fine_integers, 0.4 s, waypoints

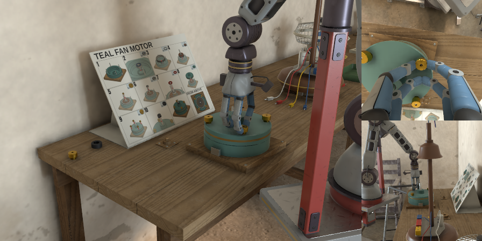R 588 208 107, 0 0 -100, -67 74 0, 17, tips 18 -17 146, 18 16 146, -18 5 142, -18 -5 142. Base. Camera -348 608 530, 90 -23 -38, -25 -97 0
58773,20835,10684,-11216,29297,42,1671,1818,-1674,14625,1842,1597,14615,-1842,517,14169,-1842,-517,14169,0,0,0

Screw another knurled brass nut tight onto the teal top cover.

59170,19286,10757,3845,31123,28,176,1826,707,13534,1842,-1549,12930,-1842,-1268,13116,-1842,1269,13116,-6,21,0
